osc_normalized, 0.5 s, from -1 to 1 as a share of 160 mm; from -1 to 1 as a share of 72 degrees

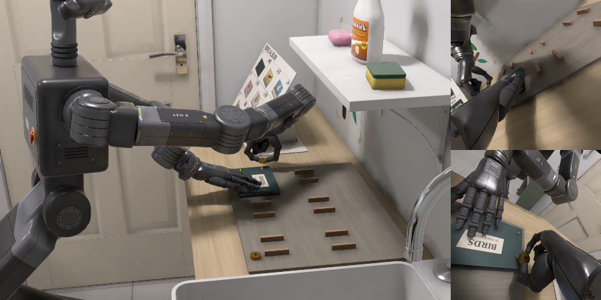R 554 -85 818, 0 0 -100, -77 64 0, 10, tips 17 30 107, 19 63 108, 6 45 63, -10 43 56, -22 41 51. L 384 -178 769, 21 -5 -98, -95 21 -22, 29, tips 56 -104 74, 27 -142 99, 4 -154 102, -18 -143 99, -40 -123 85. Base. Camera -217 -1505 1560, 38 83 -40, 90 -43 -3

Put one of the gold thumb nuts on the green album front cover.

[-0.041, -0.055, -0.033, 0.000, 0.000, 0.000, 1.00, 0.000, 0.000, 0.000, 0.000, 0.000, 0.000, 0.000, 0.000, 0.000, 0.000, 0.000, 0.000, 0.000, 0.000, 0.000, 0.000, 0.000, 0.000, 0.000, 0.000, 0.000, 0.70, 0.000, 0.000, 0.000, 0.002, 0.000, -0.016, 0.007, 0.005, 0.001, 0.002, -0.007, -0.001, 0.000, 0.000, 0.000, 0.000, 0.000, 0.000]
